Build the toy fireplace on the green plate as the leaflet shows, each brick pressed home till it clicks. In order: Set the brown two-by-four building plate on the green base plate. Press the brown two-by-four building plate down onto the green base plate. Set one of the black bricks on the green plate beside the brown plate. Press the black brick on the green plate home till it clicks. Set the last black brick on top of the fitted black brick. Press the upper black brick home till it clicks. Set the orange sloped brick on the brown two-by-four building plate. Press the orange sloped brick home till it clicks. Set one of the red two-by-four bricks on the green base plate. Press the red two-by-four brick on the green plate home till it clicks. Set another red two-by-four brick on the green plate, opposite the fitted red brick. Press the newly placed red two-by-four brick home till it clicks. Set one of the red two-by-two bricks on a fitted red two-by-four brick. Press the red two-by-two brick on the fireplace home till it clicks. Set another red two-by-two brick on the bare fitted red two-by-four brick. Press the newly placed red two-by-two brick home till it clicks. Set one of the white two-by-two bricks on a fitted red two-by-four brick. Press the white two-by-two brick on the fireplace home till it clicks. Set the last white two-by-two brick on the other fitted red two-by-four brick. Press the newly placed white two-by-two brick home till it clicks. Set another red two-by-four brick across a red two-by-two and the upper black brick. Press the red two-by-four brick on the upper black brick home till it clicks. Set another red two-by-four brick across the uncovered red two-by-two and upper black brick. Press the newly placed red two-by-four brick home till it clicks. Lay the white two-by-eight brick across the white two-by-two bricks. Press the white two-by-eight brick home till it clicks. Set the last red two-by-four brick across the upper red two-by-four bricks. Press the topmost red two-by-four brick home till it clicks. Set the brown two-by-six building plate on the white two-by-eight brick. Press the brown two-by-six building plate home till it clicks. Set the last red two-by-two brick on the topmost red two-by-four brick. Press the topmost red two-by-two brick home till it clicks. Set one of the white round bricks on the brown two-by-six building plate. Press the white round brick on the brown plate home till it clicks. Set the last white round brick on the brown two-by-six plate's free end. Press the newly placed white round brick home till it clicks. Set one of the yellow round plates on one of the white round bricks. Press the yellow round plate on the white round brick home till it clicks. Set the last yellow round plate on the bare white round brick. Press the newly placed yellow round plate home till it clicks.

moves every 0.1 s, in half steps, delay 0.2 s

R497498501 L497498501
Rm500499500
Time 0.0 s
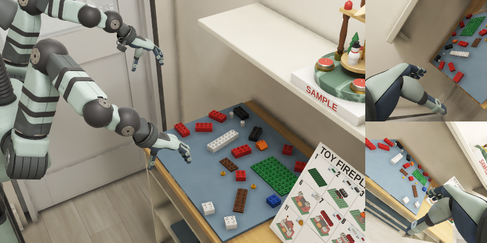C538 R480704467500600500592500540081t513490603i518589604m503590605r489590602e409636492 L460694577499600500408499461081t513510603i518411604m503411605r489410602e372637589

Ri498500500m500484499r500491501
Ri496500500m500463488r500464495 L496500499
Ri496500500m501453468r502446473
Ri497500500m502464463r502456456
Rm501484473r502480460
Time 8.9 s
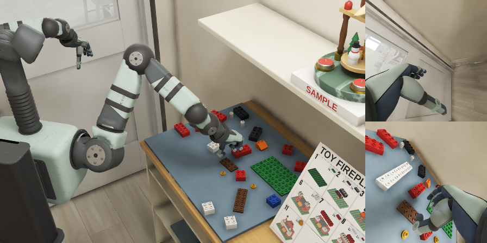C538 R527752527500600500582500557027t513512591i513566591m505537562r492534556e460659527 L394711621500600499473499404081t513510603i518411604m503411605r489410602e330654559

hold
hold
hold
R494530496
R492560494500498500500
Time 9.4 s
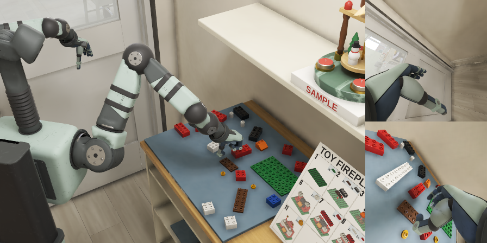C538 R527751527500600500582500557027t513512591i513566591m505537562r492534556e459659527 L394711621500600499473499404081t513510603i518411604m503411605r489410602e330654559

R496564494
R498552496
R496534498
R496520498
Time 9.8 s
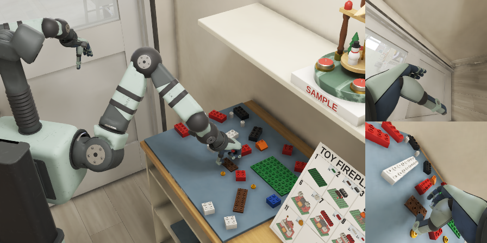C538 R526761527500600500582500558027t513512591i513566591m505537562r492534556e466663528 L394711621500600499473499404081t513510603i518411604m503411605r489410602e330654559

hold
hold
hold
Rt500502500i500499500
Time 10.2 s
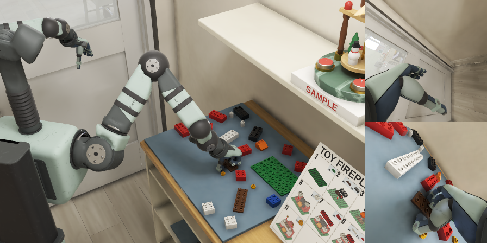C538 R526767527500600500582500558027t513512591i513566591m505537562r492534556e470666528 L394711621500600499473499404081t513510603i518411604m503411605r489410602e330654559

R498500500t500505500i500495501
Rt501509500i501492501
Rt501511500i501489500
Ri501489500
Rt500501500i500499499
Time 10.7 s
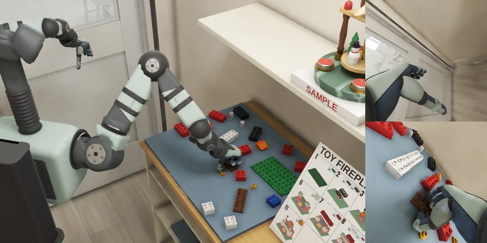C538 R526767527500600500582500558021t513516591i513563592m505537562r492534556e470666528 L394711621500600499473499404081t513510603i518411604m503411605r489410602e330654559

Rt499497499i500498498m500500499r500500499
Rt500499498i501495497m500500497r500500497
Rt500501499i501494498
R498490498m500500497
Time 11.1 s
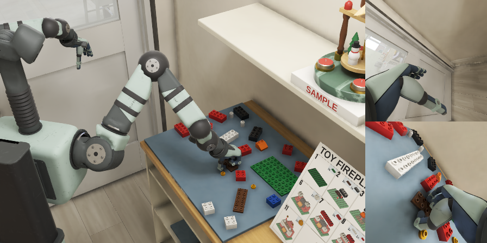C538 R526767527500600500582500558017t513518591i514560591m505537562r492534555e470666528 L394711621500600499473499404081t513510603i518411604m503411605r489410602e330654559

R498476498t501506499i501494499m500500497r500500498
R500462498i501493499r500500498
R504454496t501507498m500500497r500500498e476484502
R522450488500502500500r500500498
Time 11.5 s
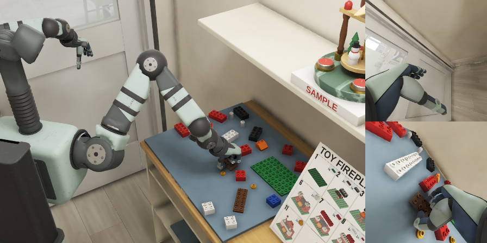C538 R526764527500600500582500558017t514518591i514558591m505537558r492534552e468665528 L394711621500600499473499404081t513510603i518411604m503411605r489410602e330654559

R542456478m500500498r500500498
R562474467500504500500t500506497m500500498r500500498 L498500498
R578494461
R584510457500504500500
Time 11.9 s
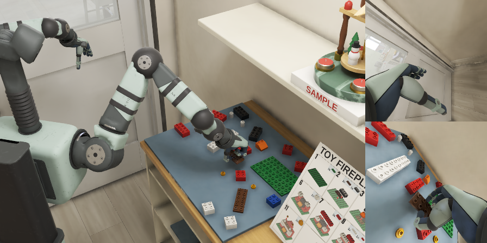C538 R533754523500600500582500557016t515518591i514558592m505537555r492534549e466662526 L394711621500600499473499404081t513510603i518411604m503411605r489410602e330654559

R582520459500506498500m500501498r500501499
R576522461500506498500
R568520465
R548514474500504500500
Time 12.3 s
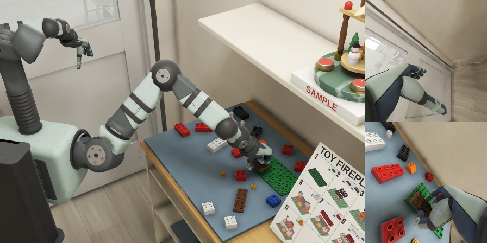C538 R549757516500600500584500554016t515519591i514558592m505537554r492534548e478668517 L394711621500600499473499404081t513510603i518411604m503411605r489410602e330654559

R530508484r500501499
R512502492
R500500496500500498500
hold
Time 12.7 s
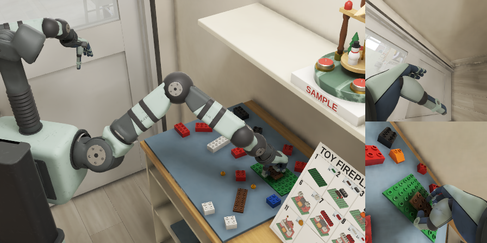C538 R561761510499600500586501551017t515519591i514558592m505538552r492535547e487674511 L394711621500600499473499404081t513510603i518411604m503411605r489410602e330654559

hold
R500498500500500506500
R500498500498498514500
R500498500498498518500
